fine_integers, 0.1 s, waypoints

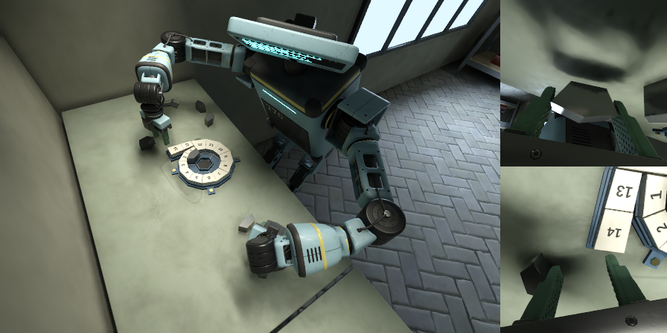R 535 -259 83, 1 0 -100, -23 97 0, 51. L 435 298 43, -64 -27 -72, 40 -92 -1, 66. Base. Camera 746 449 768, -46 -43 -78, -75 65 8
53532,-25890,8323,-3554,31133,-33,5147,43507,29798,4324,27248,5707,-11042,6596,0,0,0

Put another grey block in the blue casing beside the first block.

53495,-25838,8299,-3593,31136,19,5147,43579,29965,4973,27654,6139,-10313,5601,-13,-35,-5
